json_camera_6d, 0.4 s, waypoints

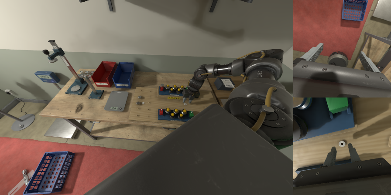R 332 33 807, 1 63 78, 100 7 -6, 37. L -862 407 303, -1 62 78, 9 -78 62, 110. Base. Head -32 52. Camera 703, -1 -63 -78
{"right": {"position": [0.332, 0.033, 0.807], "rotation": [0.094, -0.775, 0.625, 0.996, 0.069, -0.065], "gripper": 0.037}, "left": {"position": [-0.862, 0.407, 0.303], "rotation": [-0.996, -0.077, 0.049, 0.091, -0.781, 0.618], "gripper": 0.110}, "base": [0.000, 0.000, 0.000], "head": [-0.565, 0.901]}

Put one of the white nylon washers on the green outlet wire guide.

{"right": {"position": [0.332, 0.049, 0.828], "rotation": [0.095, -0.775, 0.625, 0.995, 0.070, -0.065], "gripper": 0.037}, "left": {"position": [-0.861, 0.412, 0.306], "rotation": [-0.996, -0.073, 0.055, 0.091, -0.775, 0.626], "gripper": 0.110}, "base": [0.000, 0.000, 0.000], "head": [-0.564, 0.901]}
